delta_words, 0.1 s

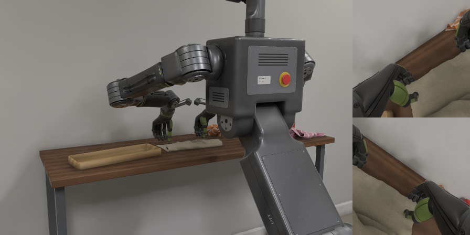R 120 340 1603, -7 100 -5, -46 1 89, 30, tips 15 25 124, 21 69 125, 4 69 125, -12 70 122, -27 72 109. L -47 338 1517, 8 100 3, 47 -1 -88, 30, tips 15 -24 124, 21 -69 125, 4 -69 125, -13 -70 122, -28 -72 109. Base. Camera 376, 0 16 99, 100 0 0

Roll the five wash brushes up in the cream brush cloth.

R down 4 tipaway 0 open 1t500500500i500500500m501500500r500500500l500500500 L down 4 away 1 tipaway 0t500500501i500500500m499500500r500500500l500500500
